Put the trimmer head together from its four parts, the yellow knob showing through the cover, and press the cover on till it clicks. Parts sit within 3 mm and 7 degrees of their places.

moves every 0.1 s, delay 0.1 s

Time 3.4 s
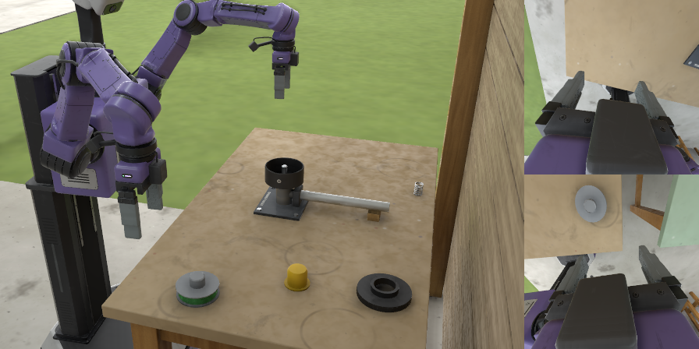C525 R444629474500600500478500402094e403575547 L516629660500600500479500402094e445581705

hold
R500498500 L500498500
R500493500e500494500 L500494500e500494500
R500487500e500487500 L500487500e500487500
R500479500e500479500 L500479500e500479500
R499473500e500475500 L499473500e500475499
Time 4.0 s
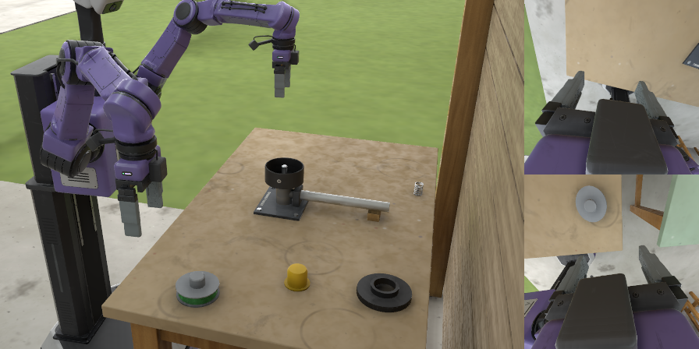C525 R444627473500600500478500402094e403572547 L516626660500600500479500402094e445577705

R500468500e499473499 L499468500e499473498
R500469500e499473500 L500469500e499472499
R500470500e499473500 L500469501e500472499
R500472500e500473500 L500472501e500473500
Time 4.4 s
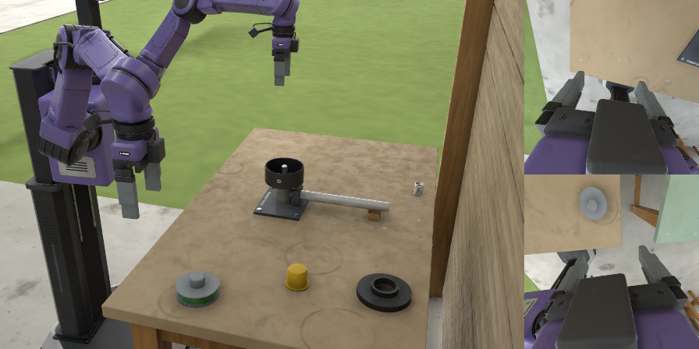C525 R444617473500600500478500402094e403563547 L516616660500600500479500402094e445568705

R500473500e500473500 L500474501e500473500
R500474500e500473500 L500474500e500473500
R500474500e500473500 L500474500e500473500
R500473500e500473500 L500473500e500473500
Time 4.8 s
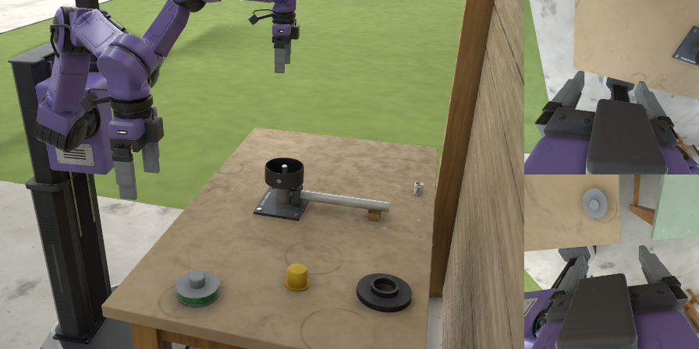C525 R444608473500600500478500402094e403554547 L516607661500600500479500402094e445559705

R500473500e500473500 L500473500e500473500
R500472500e500473500 L500472500e500473500
R500473500e500473500 L500472500e500473500
R500474500e500473501 L500474500e500473500
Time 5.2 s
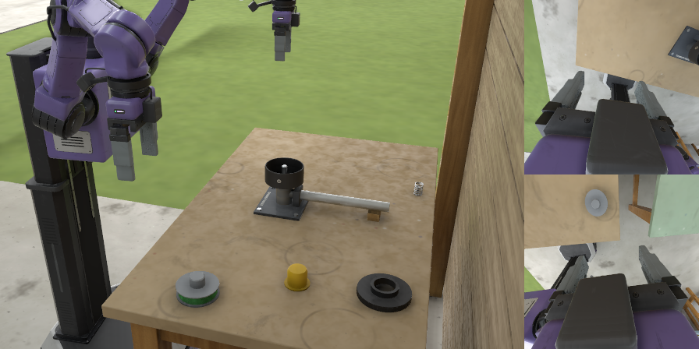C525 R444598473500600500478500402094e403545547 L516598660500600500479500402094e445550704

R499474500e500473501 L500474500e500473501
R499475500e500473501 L500475500e500473501
R500478501e501473501 L500478500e501474502
R500484501e501478501 L500485500e501479502
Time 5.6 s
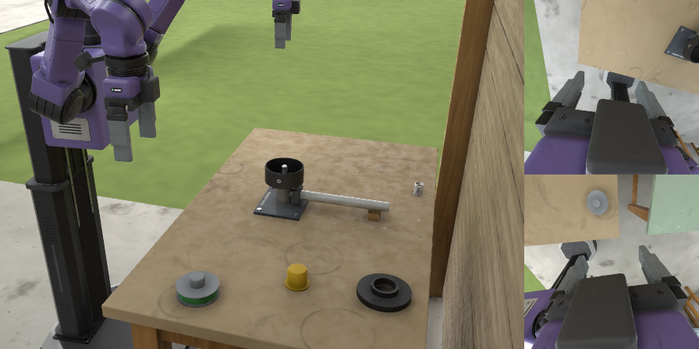C525 R444590473500600500478500402094e403536547 L516589660500600500479500402094e445541705

L500492500
hold
L500499500
hold
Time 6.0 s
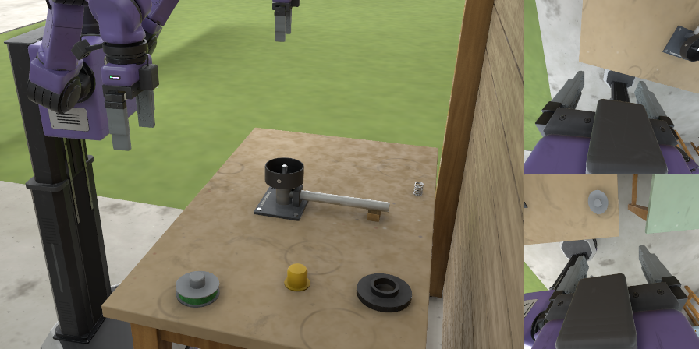C525 R444587474500600500478500402094e403532547 L516587660500600500479500402094e445538705

hold
hold
B503500498
B512500493
B524500485
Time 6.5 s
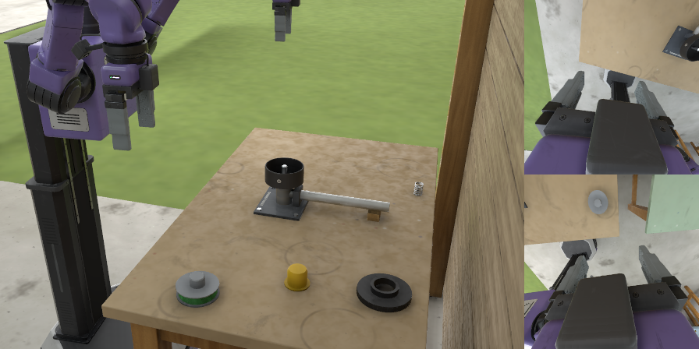C525 R443587473500600500478500402094e404532547 L516586660500600500478500402094e447538704

B537499477
R505502497 B548499471
L505502497 B558498466
B565498462
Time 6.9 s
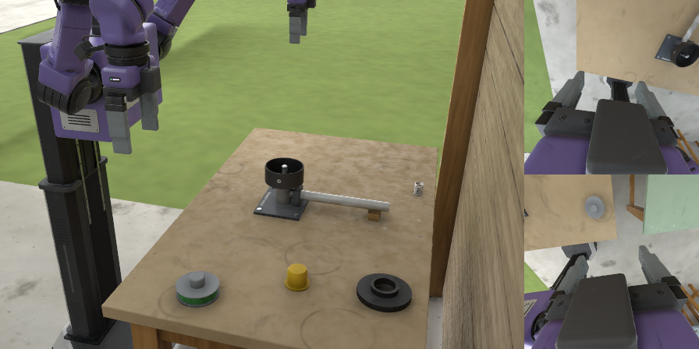C525 R448587465500600500472500404094e415532540 L532586647500600500472500404094e469538694

B569497458
R499501499 B571497458
B571497458
B568498461
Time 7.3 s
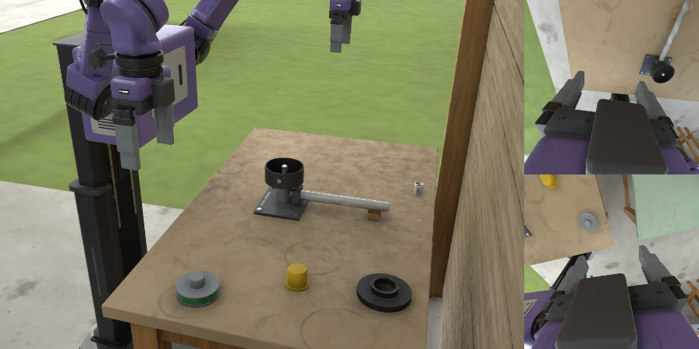C525 R454587450500600500461500408094e430532528 L560586621500600500461500408094e502538675

R500500500 B562498464
B554498467
B545499472
B534499481
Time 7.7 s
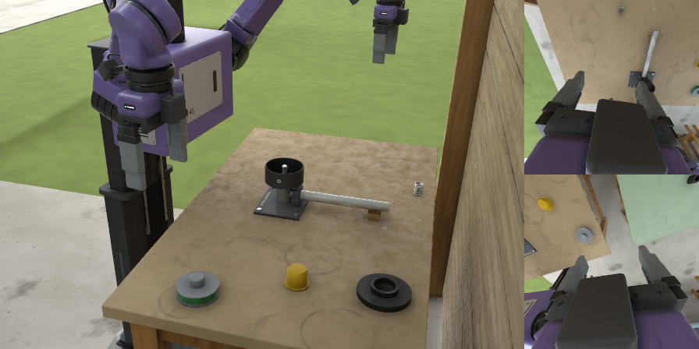C525 R459587436500600500452500412094e441532518 L581587595500600500452500412094e527538657

B521500489
R499498503 L497499504
L497498504
hold
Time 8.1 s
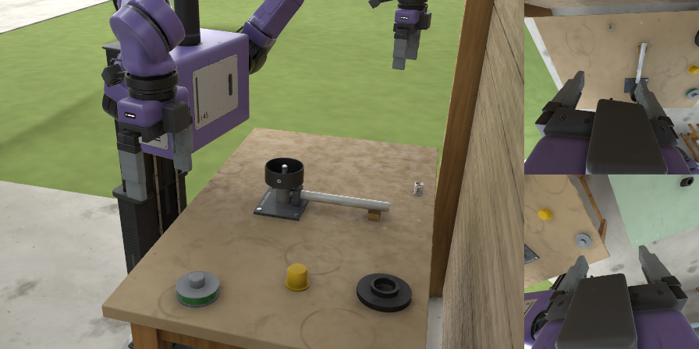C525 R461587432500600500450500414094e444532515 L587587588500600500450500414094e532538653

hold
hold
hold
hold
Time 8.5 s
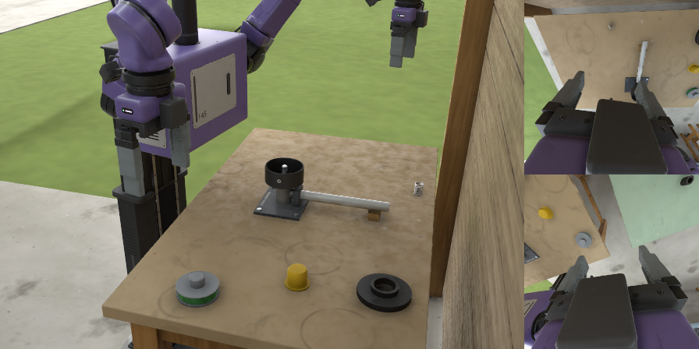C525 R460587433500600500450500414094e444532515 L586586589500600500450500413094e532538653

L499500501
hold
hold
hold
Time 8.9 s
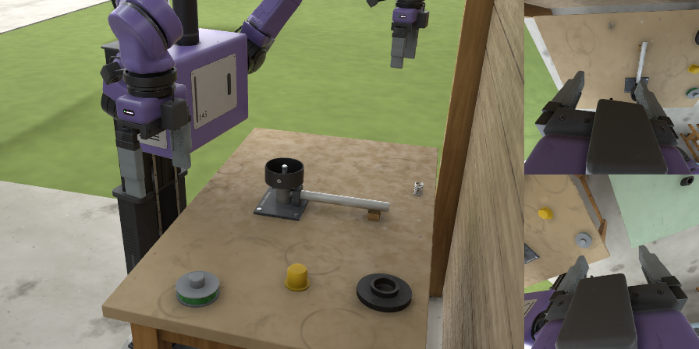C525 R460587433500600500450500414094e444532515 L586586589500600500450500414094e532538653

L504512499500500500460
L506525498500500500460
L511543498500500500471
L514554497
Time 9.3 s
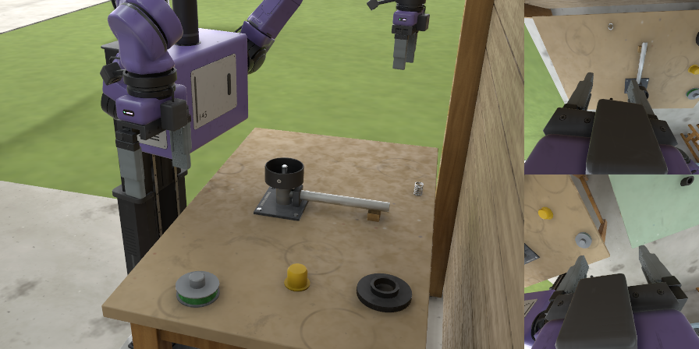C525 R460587433500600500450500414094e444532515 L587591588500600500450500413053e534539653

L517562496e521518497
L517566495e522521495
L517567495e523523494
L517567496e522524491
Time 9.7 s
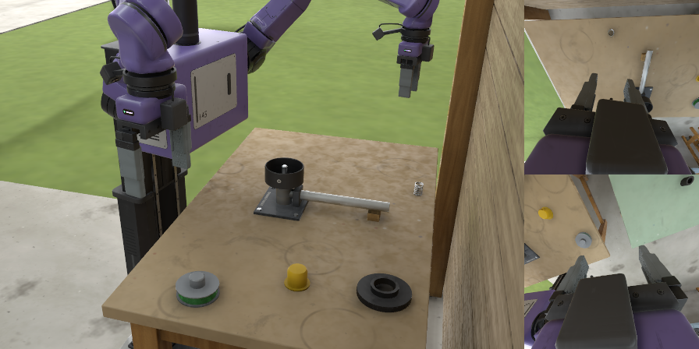C525 R460587433500600500450500414094e444532515 L592611587500600500450500414050e541546651

L516566496e522526489
L517566496
L517566496
L517566496
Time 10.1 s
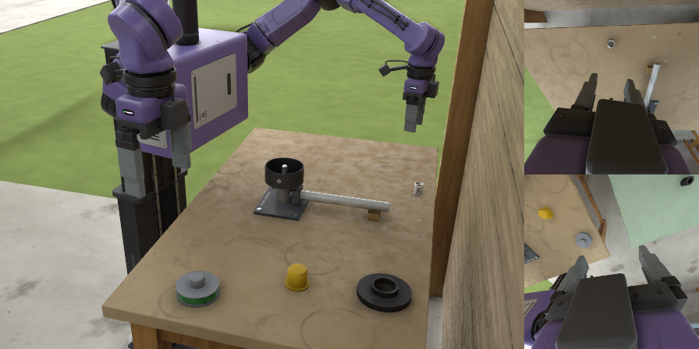C525 R460587433500600500450500414094e444532515 L598633585500600500450500413050e548555646

L517566496
L515564496
L512554497e514533487
L508540498
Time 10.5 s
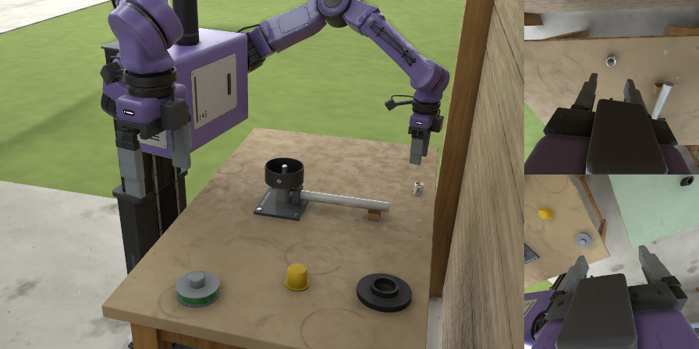C525 R460587433500600500450500414094e444532515 L603655584499600500450500414050e553566640

L505523499
hold
hold
L499500500500500500500
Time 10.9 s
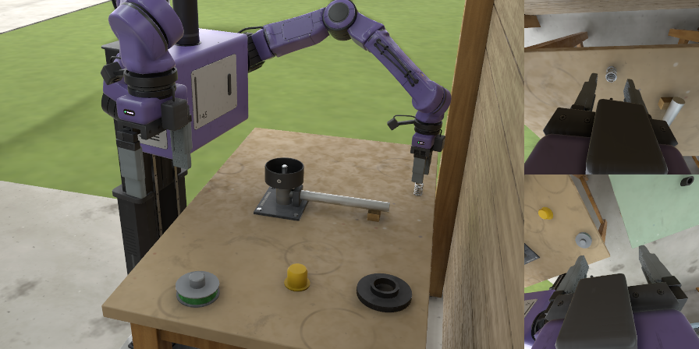C525 R460587433500600500450500414094e444533515 L605663583500600500450500413050e555570639

hold
hold
L500510500
L500519500
L500525500
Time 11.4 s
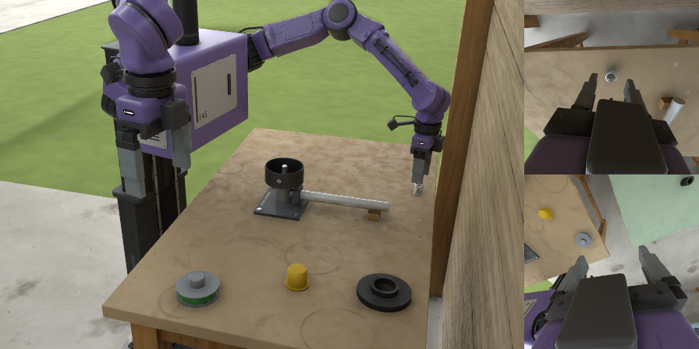C525 R460587433500600500450500414094e444533515 L605665583500600500450500413050e555571638

L501522500
L501514500
hold
hold
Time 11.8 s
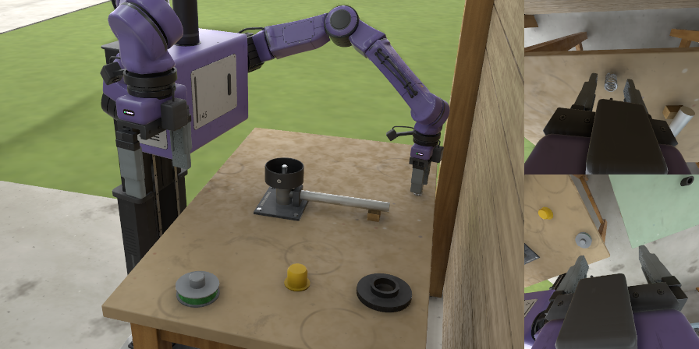C525 R460587433500600500450500414094e444533515 L605672583500600500450500414050e556575637

hold
L500500500500500500460
L500500500500500500460
L500500500500500500460
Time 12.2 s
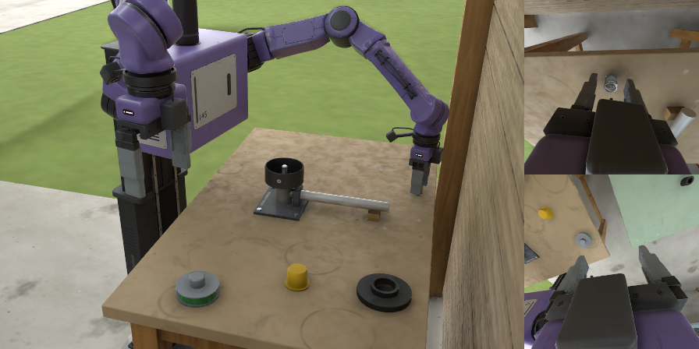C525 R460587433500600500450500414094e444533515 L605672583500600500450500413032e556575637

L500500500500500500478
hold
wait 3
L497488500
L492476499
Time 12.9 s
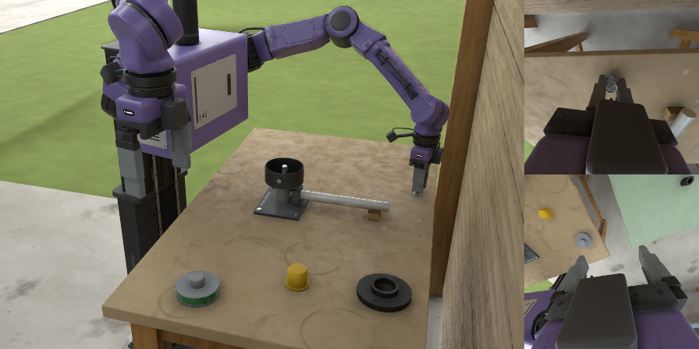C525 R460587433500600500450500414094e444533515 L605671583500600500450500414022e556574637

L479466497
L463464495e487464513
L449468493
L440472492
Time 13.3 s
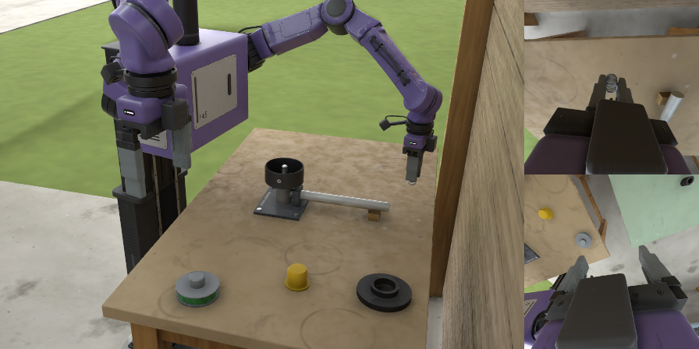C525 R460587433500600500450500414094e444533515 L595660582501600500450500413022e552563641

L435476491
L433478490
L432479490e475467502
L432479491e475470501
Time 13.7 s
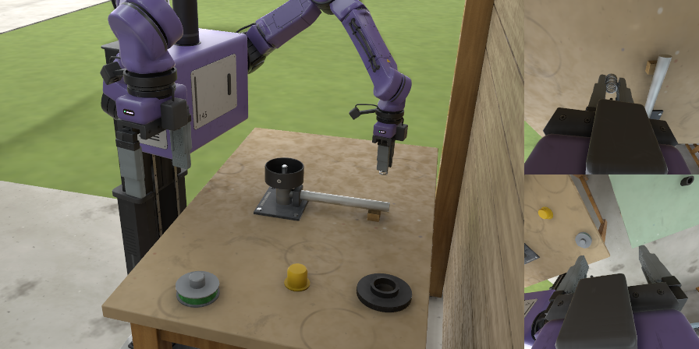C525 R460587433500600500450500414094e444533515 L574652579501600500450500413022e544550642

L432479491e474472500
L433479491e472473498
L432480490e471475496
L432480490
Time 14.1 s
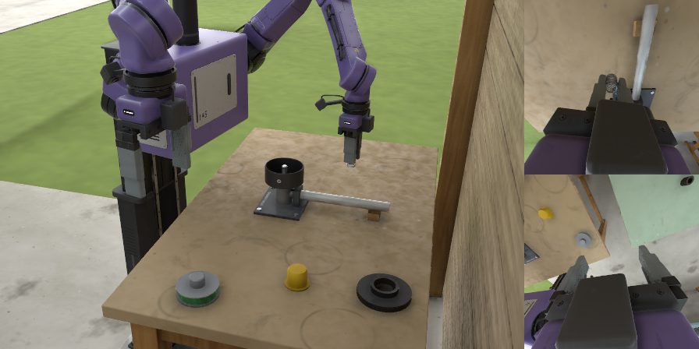C525 R460587433500600500450500414094e444532515 L551645577501600500450500413022e534541642

L432480490
L432480490
L432483491
L434488491e473486492
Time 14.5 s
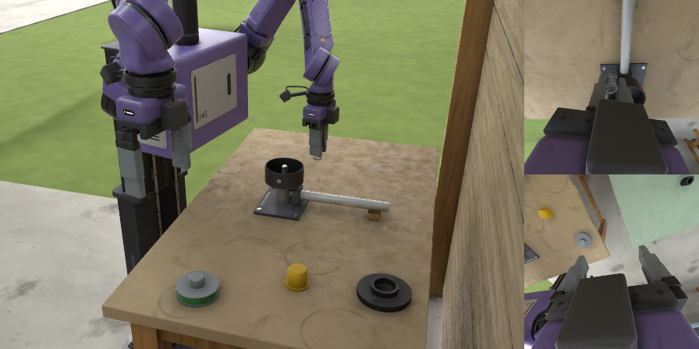C525 R460587433500600500450500414094e444532515 L529639574501600500450500413022e523533640

L446498492
L462507494
L480509497
L491506499
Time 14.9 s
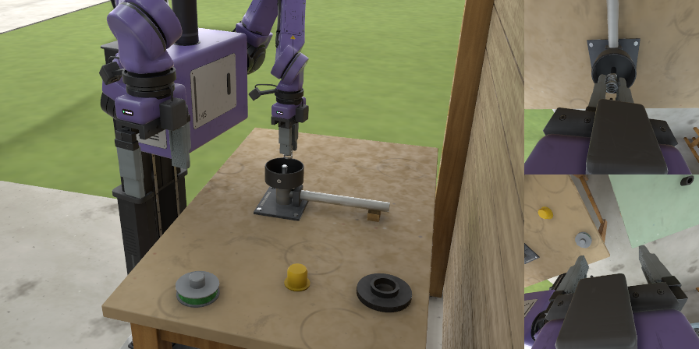C525 R460587433500600500450500414094e444532515 L514639572500600500450500413022e517531636

hold
hold
hold
L500500500
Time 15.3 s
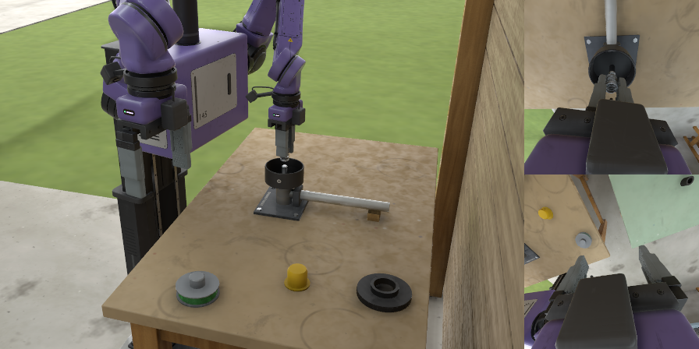C525 R460587433500600500450500414094e444532515 L513640572500600500450500413022e517531636

L500504499
L500511499
L499517499
L499521500
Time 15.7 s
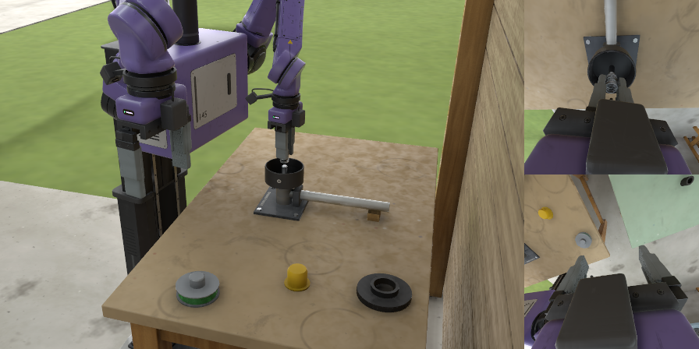C525 R460587433500600500450500414094e444532515 L513643572500600500450500413022e517532634

L499522500
L500523500
L500521500
L500517501
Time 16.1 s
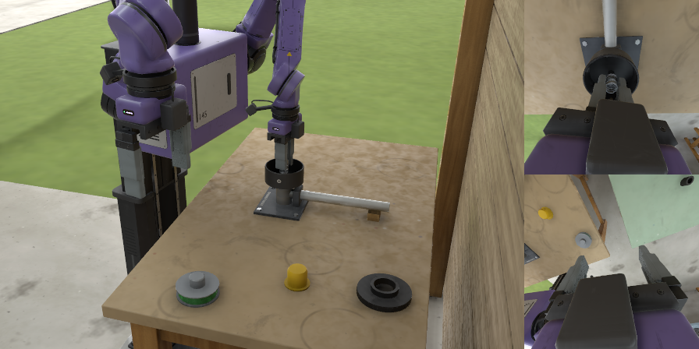C525 R460587433500600500450500414094e444532515 L513650572500600500450500413022e518534628

L500512501
hold
hold
hold
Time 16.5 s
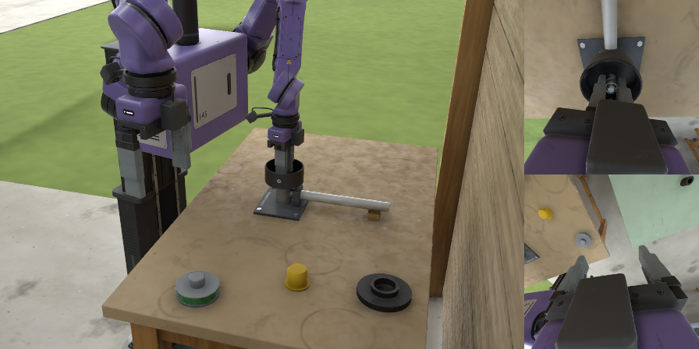C525 R460587433500600500450500414094e444532515 L513653572500600500450500414022e517534626

L500500500500500500523
hold
hold
hold
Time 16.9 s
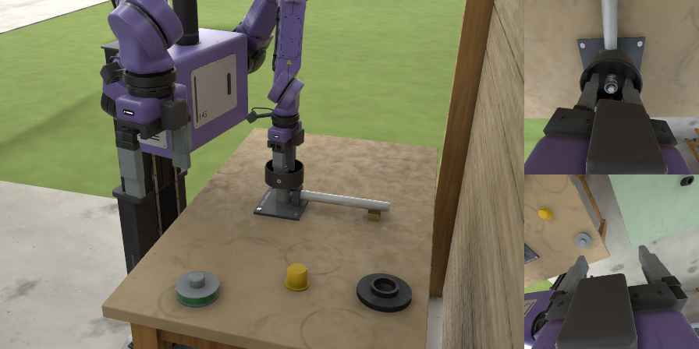C525 R460587433500600500450500414094e444532515 L513653572500600500450500414045e517534626

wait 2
R500509506500500500466 L500488500
R501520514 L501476501e501494520
R502535524 L507464508e502490534
R502544532e515495527 L515461517e504490544
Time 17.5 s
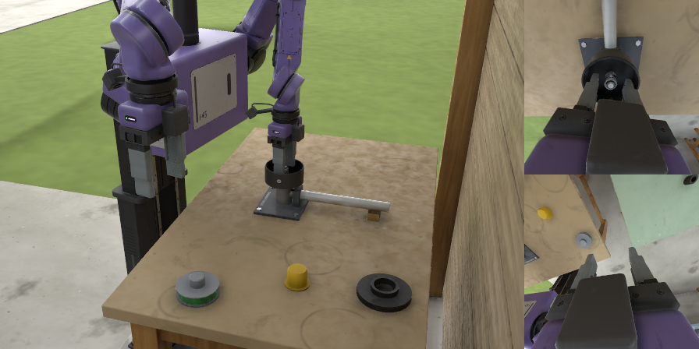C525 R460593436500600500450500414060e445531519 L514647572500600500450500413045e518533631

R503550536e522497529 L527466530e506492551
R503553537e522499528 L536475540e509496555
R503554537e518500524 L542485547501500500500e512502557
R503555537 L545490550e520512563
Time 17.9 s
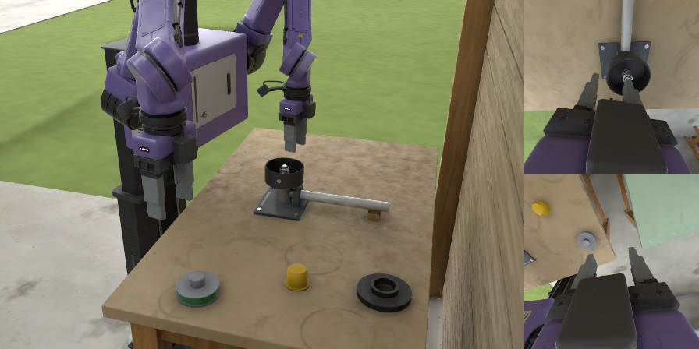C525 R462610448500600500450500414060e452530527 L524637583500600499450499414045e521531649

R503554537 L546493552e527524569
R502554537 L547494553e530535576
R503554537 L548494553e528545577
R503554537 L548495553e522554576
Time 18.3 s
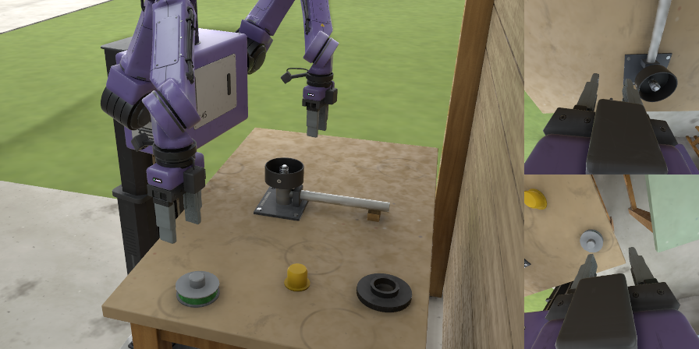C525 R463628460500600500450500414060e456531532 L540635600499600499450499414045e530541674

R503554537 L547496552501500499500e516562571
R502554536 L545498550e510567563
R502554535 L537502542e506560547
R502553533 L528507531e504548532
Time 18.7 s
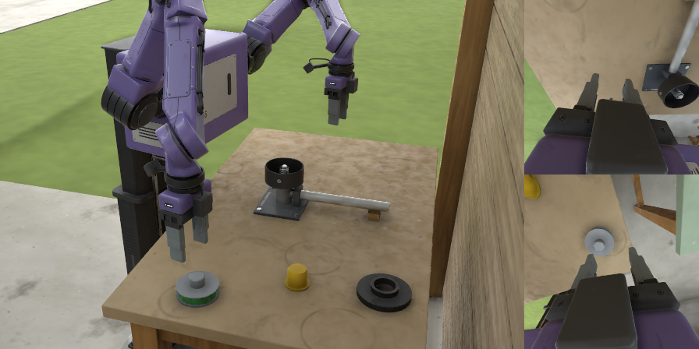C525 R464647472500600500450500414060e460533532 L555634616499600499450499414045e535562696

R502545526 L516507518e503528515
R501535517
R500521508
L500500500
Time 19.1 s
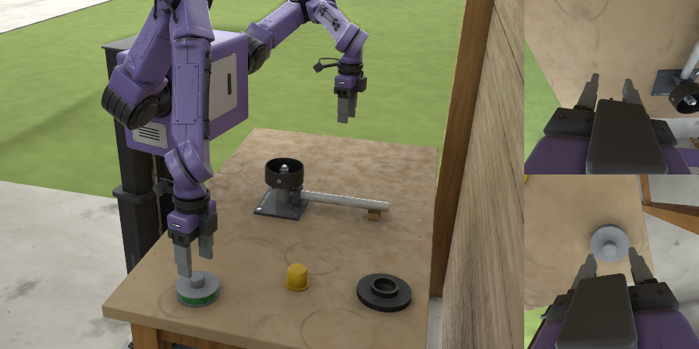C525 R465660479500600500450500414060e462536527 L559635620500600500450500414045e536570700

hold
hold
hold
hold
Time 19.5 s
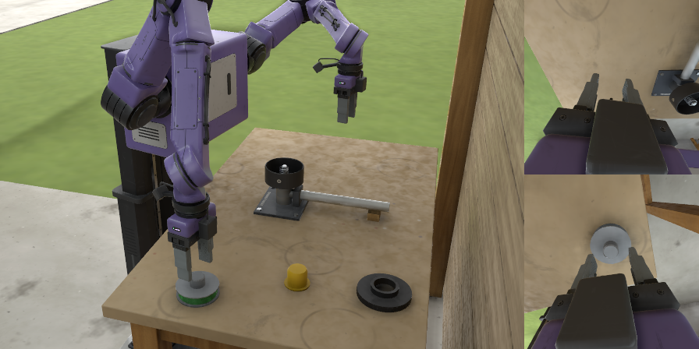C525 R465660480500600500450500414060e462536526 L559636621500600500450500414045e536569700

R501510500
R501519501
R501525502
R500522501
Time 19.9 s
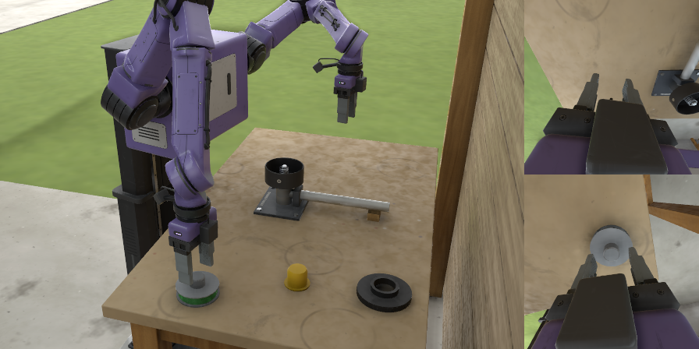C525 R465665480500600500450500414060e463538522 L559636621500600500450500414045e536569700

R500514500
hold
hold
hold
